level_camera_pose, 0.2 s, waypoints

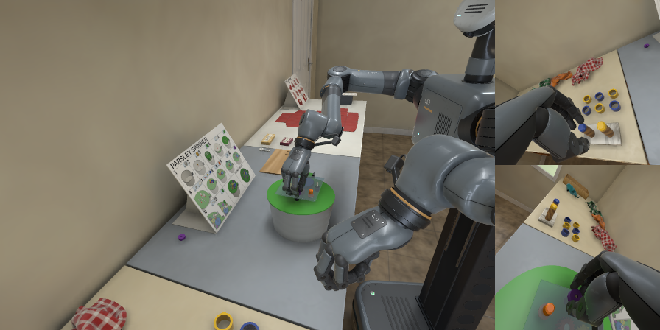R 126 490 727, 0 100 0, -68 0 -73, 16, tips 17 31 123, 25 63 125, 6 63 124, -13 42 57. L 131 373 301, 1 100 1, 99 -1 12, 23, tips 16 -27 124, 25 -67 125, 6 -67 125, -13 -40 66. Base. Camera 662, -4 47 88, 100 7 0
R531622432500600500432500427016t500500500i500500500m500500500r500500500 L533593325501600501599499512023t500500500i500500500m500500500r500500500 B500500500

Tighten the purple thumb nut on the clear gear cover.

R531623432500600500412500453002t502518494i499490497m500493497 Lr500500499
